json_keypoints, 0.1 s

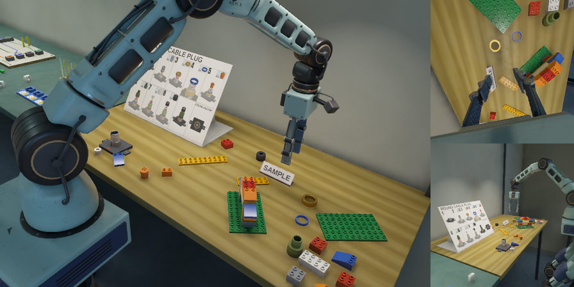R 564 -247 148, 0 1 -100, -100 -3 0, 60. Base. Camera -255 -509 661, 73 45 -52, 56 -83 6
{"arm": {"points": [564.0, -247.8, 268.1, 603.6, -245.5, 148.0, 523.7, -248.2, 148.2]}, "base": [0.0, 0.0, 0.000]}

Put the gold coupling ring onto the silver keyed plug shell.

{"arm": {"points": [566.2, -295.3, 248.5, 606.2, -290.7, 128.6, 526.7, -299.4, 128.5]}}
